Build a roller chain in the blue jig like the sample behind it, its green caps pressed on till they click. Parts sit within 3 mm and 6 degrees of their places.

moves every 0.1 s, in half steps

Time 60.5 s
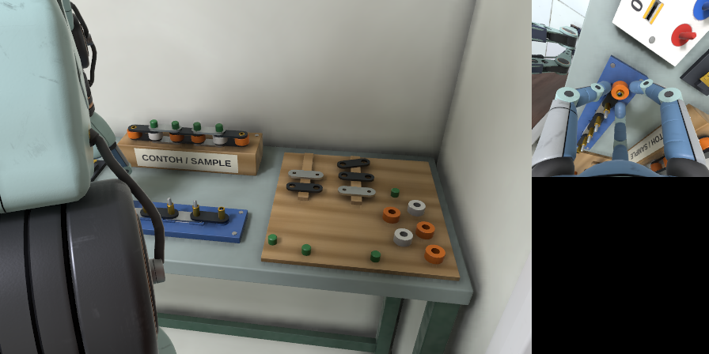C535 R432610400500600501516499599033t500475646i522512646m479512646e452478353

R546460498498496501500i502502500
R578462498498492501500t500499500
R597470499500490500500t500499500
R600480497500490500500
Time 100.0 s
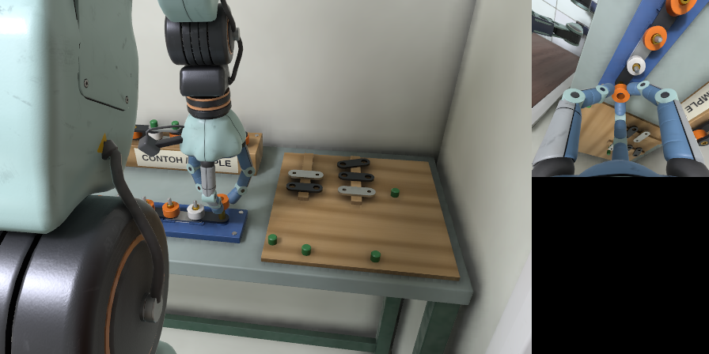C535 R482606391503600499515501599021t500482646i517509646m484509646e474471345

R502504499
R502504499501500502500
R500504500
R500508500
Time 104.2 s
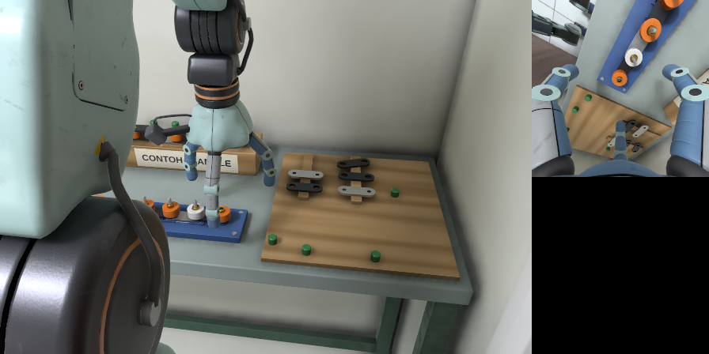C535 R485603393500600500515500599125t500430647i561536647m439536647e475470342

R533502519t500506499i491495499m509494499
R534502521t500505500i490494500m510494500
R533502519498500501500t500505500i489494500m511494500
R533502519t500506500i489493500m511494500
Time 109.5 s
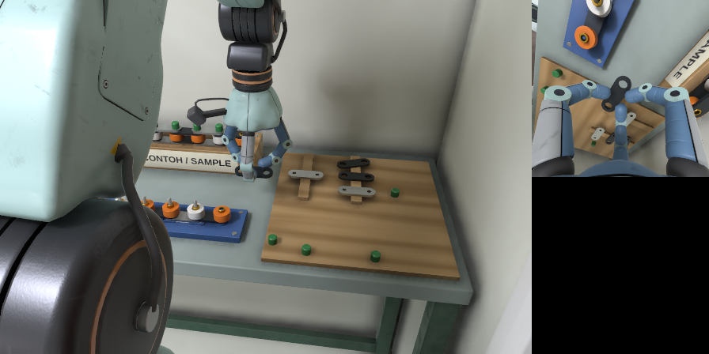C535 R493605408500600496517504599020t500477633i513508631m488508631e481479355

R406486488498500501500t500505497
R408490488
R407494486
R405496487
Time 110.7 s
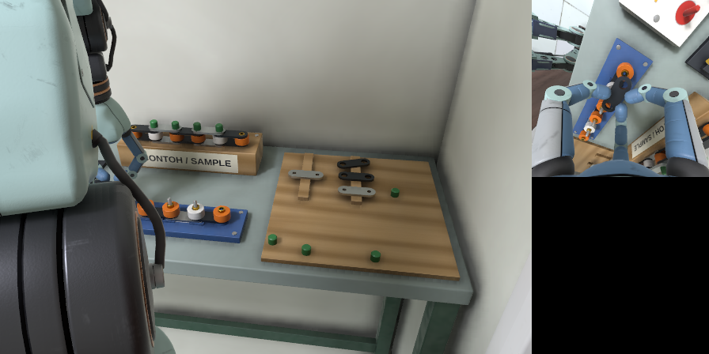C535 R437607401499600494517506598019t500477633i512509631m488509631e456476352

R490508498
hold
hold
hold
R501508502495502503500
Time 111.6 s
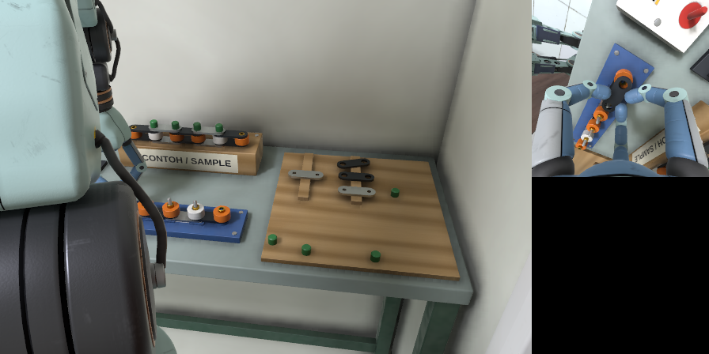C535 R436611401498599490517510598019t500477633i512509631m488509631e455480356

R500510500
R500506500
hold
hold
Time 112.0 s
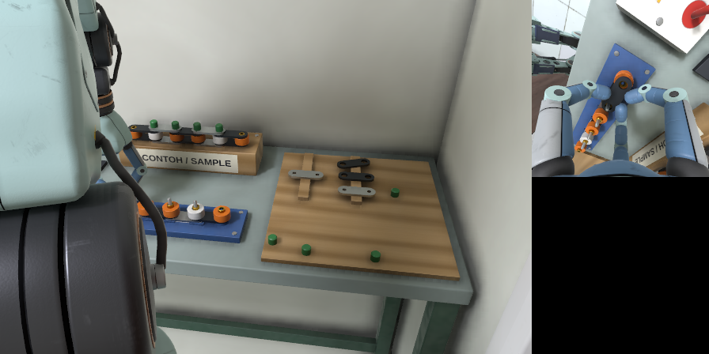C535 R436612401497599490517510598019t500477633i512509631m488509631e454481357

R502502499
R501502497
hold
R500502500
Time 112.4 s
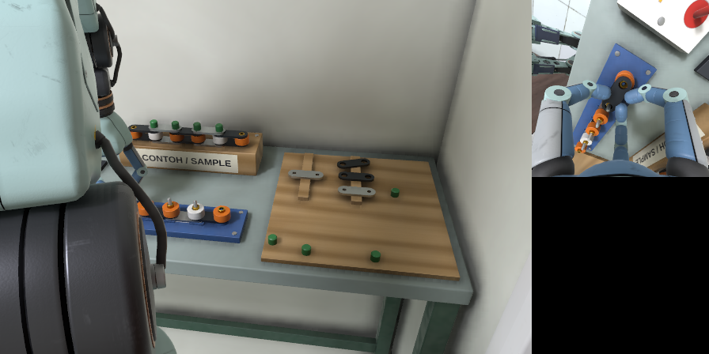C535 R436612400497599490517510598019t500477633i512509631m488509631e455481357

hold
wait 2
Rt500504498i500498499m501498499
Rt500501499i504501500m496501500
Rt500498499i509504501m491504501
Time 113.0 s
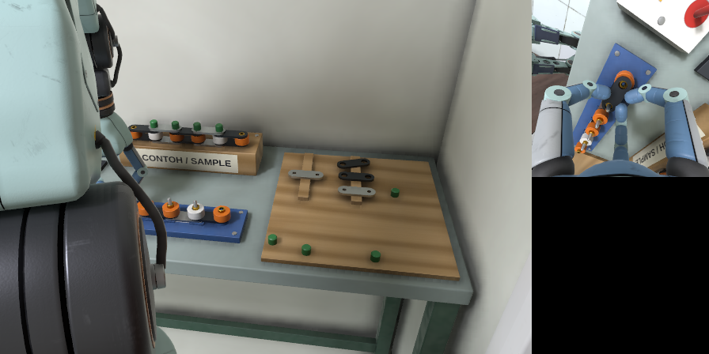C535 R436612400497599490517510598020t500477633i513509631m488509631e454481357

Rt500497500i510504502m489504502
Rt500497500i509504502m491504502
Ri505502501m496502501
Ri502501500
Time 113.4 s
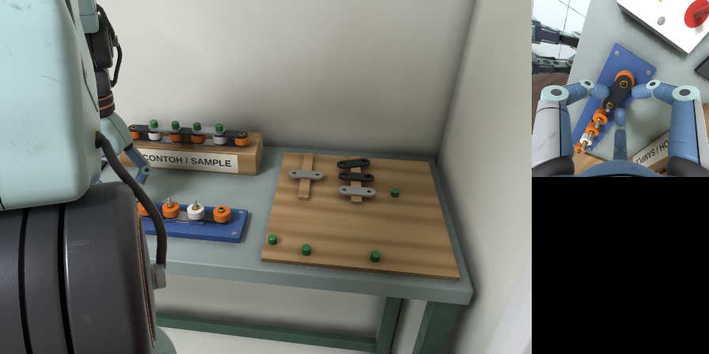C535 R436612400497599490517510598036t500474633i523513633m477513633e454481357

hold
R505492502t500498500i502501500m498501500
R515478503500504500500
R539466506502512499500i501501500
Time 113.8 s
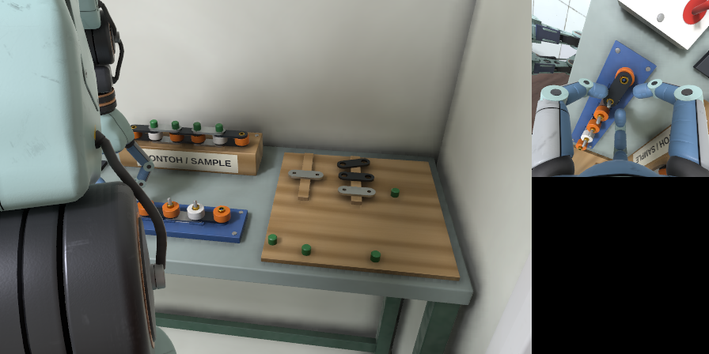C535 R438610401497599490518510598040t500472632i524514633m476514633e456479356

R572464512504520498500
R596468515504526498500
R603476516504530498500
R606484517504530498500
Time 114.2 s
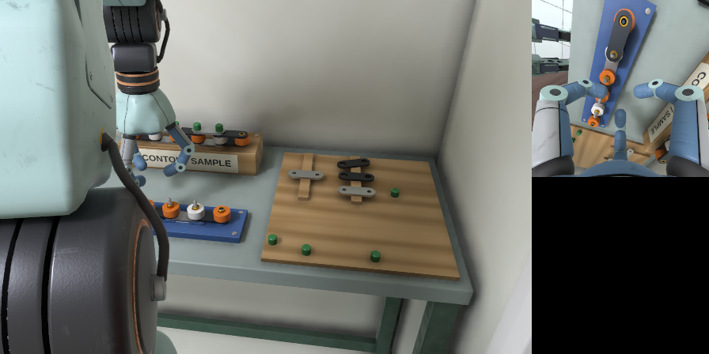C535 R456603404496600494536507593041t500472633i525514633m475514633e465475351

R609490517503530496500
R607492518503530496500
R607494518503530496500
R608498516503532496500
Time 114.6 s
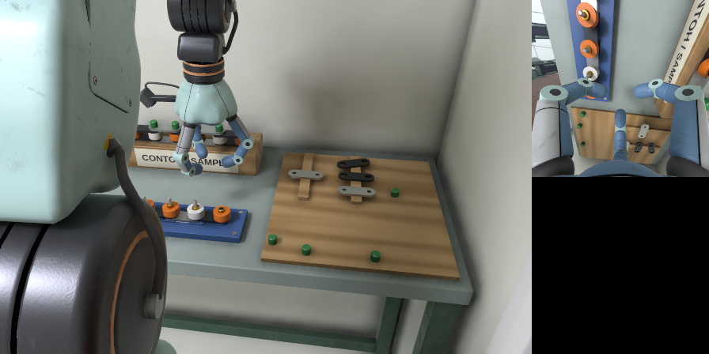C535 R480601407497600496557505582041t500472633i524514633m475514633e475475351

R608500516503532496500
R606504517503530496500
R607506518505530497500
R607508518505530497500
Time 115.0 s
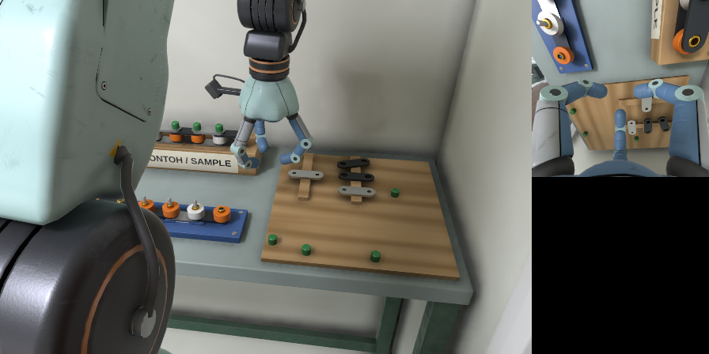C535 R504602411497600500575502566041t500472633i524515633m475514633e485478353

R604512518503528496500
R606516517503530496500
R606522517504530495500
R596528515504526495500
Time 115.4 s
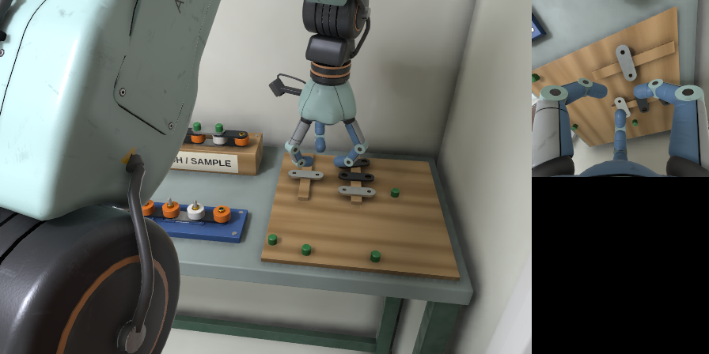C535 R527605415499600502588500548041t500472633i524515633m475514633e496485357

R582538514503524496500
R557538510504518498500
R531530507
R510518502501502497500
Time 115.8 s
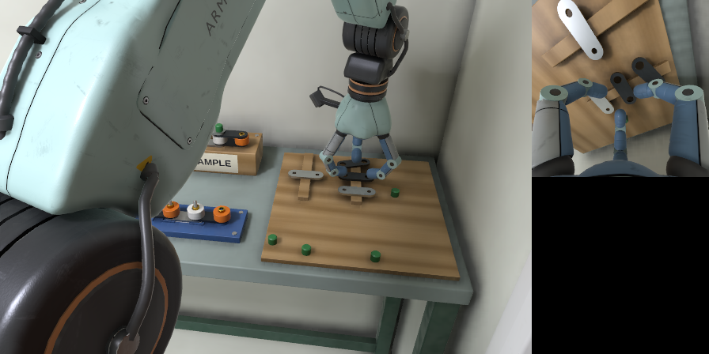C535 R541613417500600504593498536041t500472633i524515633m475514633e504493361

hold
hold
hold
R500510500
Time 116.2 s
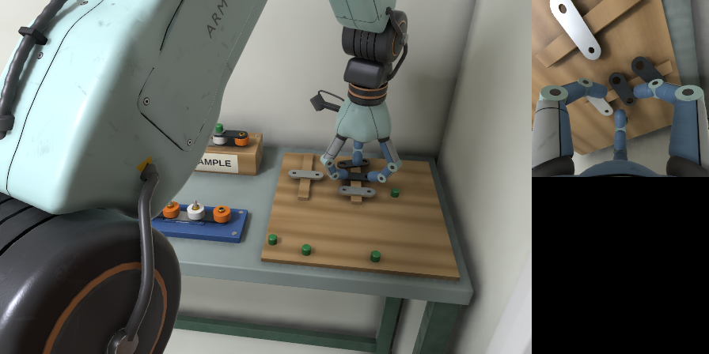C535 R541614417501600504593497536041t500472633i524515633m475514633e504493361

R498518501
R498518501
R500510500
R500504500
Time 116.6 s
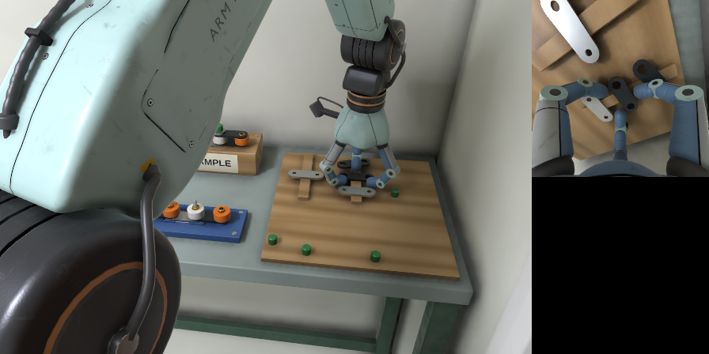C535 R541617417501600504593497536041t500472633i524515633m475514633e504495362

hold
Rt500506500i496497500m505497500
hold
Ri496497500
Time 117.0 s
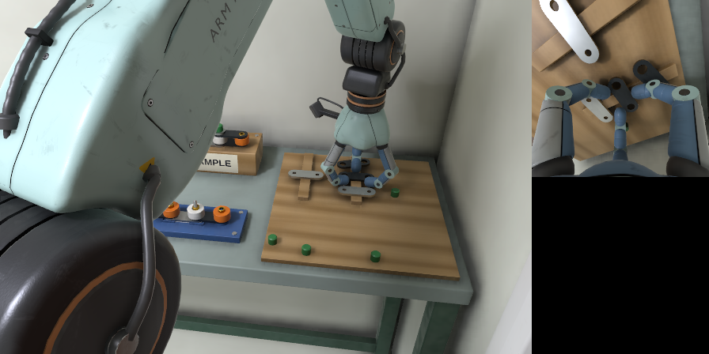C535 R541617417502600504593497536032t500477633i521512633m479512633e504495362

Rt500503500i496498500m505497500
Rt500502500i496498500m505497500
Rt500503500i499500500
Rt500503500m505498500
Rt500504500i500500499m501500499
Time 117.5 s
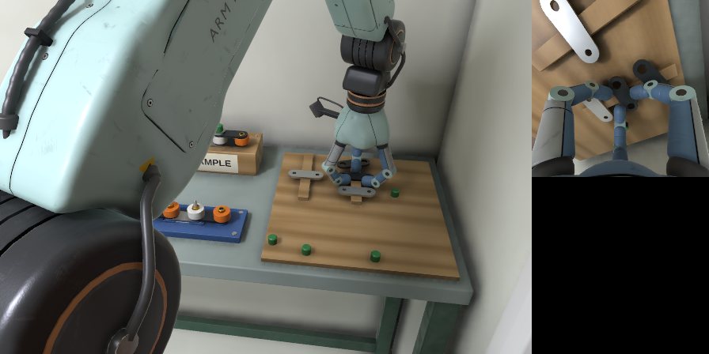C535 R541617417502600504593497536026t500480633i520512633m483509633e504495362

Rt500501500
Rt500501499i496498498m504498498
R500500500t500502498i493496497m506497497
R497490499
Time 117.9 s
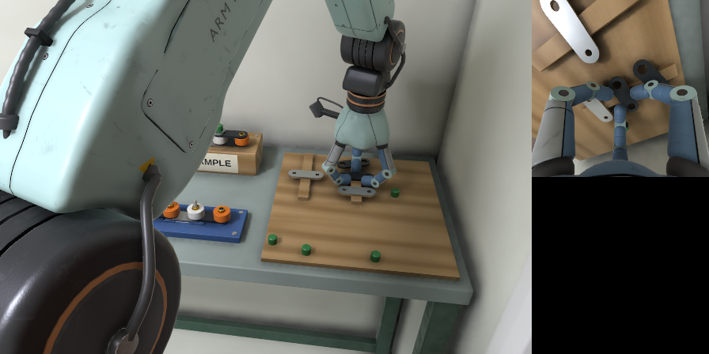C535 R541617417502600504593497536024t500481633i520511632m484509633e504495362

R489480497t500501498i496498498m504498497
R468466490t500501499i496497498m503500499
R444458484
R421460478i495497497
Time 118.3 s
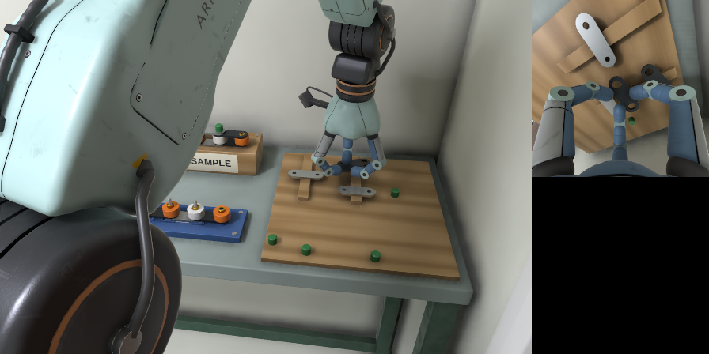C535 R534610415502600504593497536023t500481632i520511633m485507632e499488359

R407468474501500502500
R402476472
R403482474
R402486472498498501500
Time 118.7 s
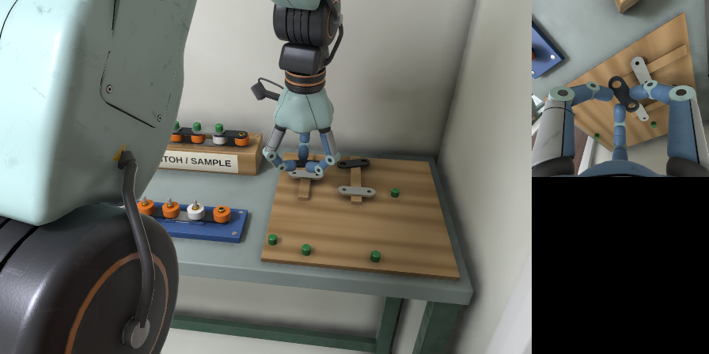C535 R513605409501600505593497536023t500481632i520511633m485507632e488479352

R401490471
R399492472501498502500t500502499i494496496m503500499
R400496473i495496497m503501499
R402498472i494496496
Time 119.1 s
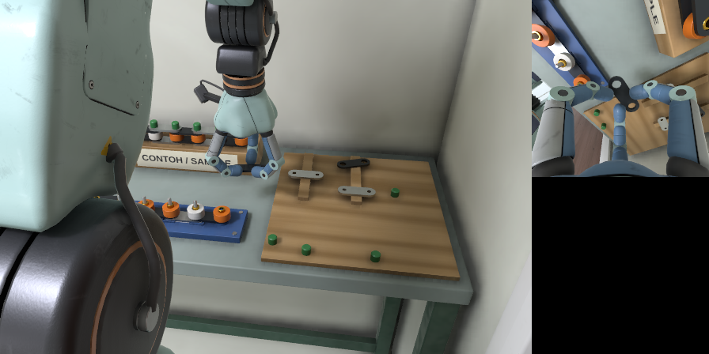C535 R491603403501600506593497537023t500481632i520511633m485507632e478473347

R402500472i495496496
R400502473t500501499i495496497m502501500
R402506472500498500500
R407512474t500502499i494496496m503501499
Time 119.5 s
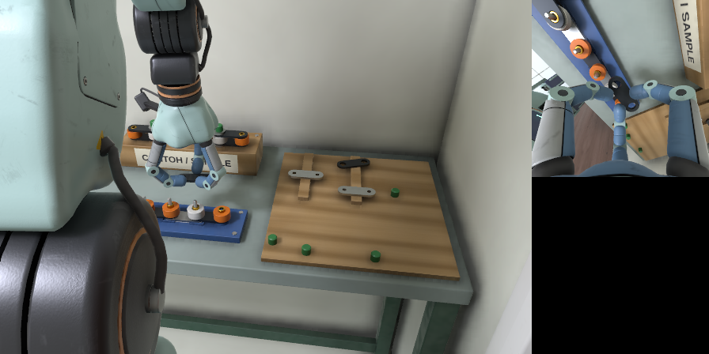C535 R469604397501600506593497538023t500481632i520511633m485508632e469470344

R421514478501500502500m504500499
R447516485m503501499
R473514492
R489510497m502501499
